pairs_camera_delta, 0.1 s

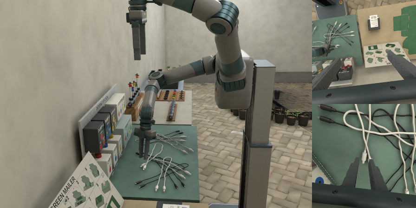R -74 306 1724, -8 98 17, 80 16 -58, 26. L -62 -198 1171, 3 95 31, -10 31 -94, 128. Base. Camera 887, -3 -95 -31

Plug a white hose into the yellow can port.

R: position x=+1 y=+0 z=-3 rotation rx=-0.3 ry=-1.7 rz=-0.3 | L: position x=+0 y=+0 z=+0 rotation rx=+0.1 ry=+0.0 rz=+0.0 | base forward=+0 left=+0 turn_left=+0.0
